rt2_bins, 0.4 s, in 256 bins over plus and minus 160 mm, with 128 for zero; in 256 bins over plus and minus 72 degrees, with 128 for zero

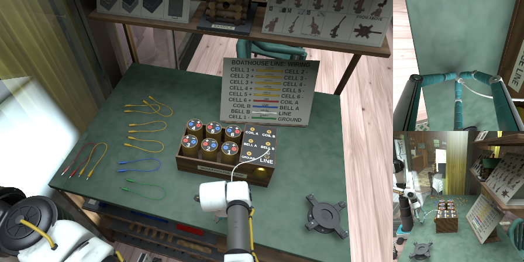R 309 -581 35, 28 -20 -94, 78 -52 34, 9, tips 0 -12 199, 9 4 200, -10 5 200. Base. Camera -80 -557 992, 60 14 -78, 19 -98 -3

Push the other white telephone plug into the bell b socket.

0 123 132 124 124 122 128 255 128 126 128 130 130 128 126 129 128 128 128 128
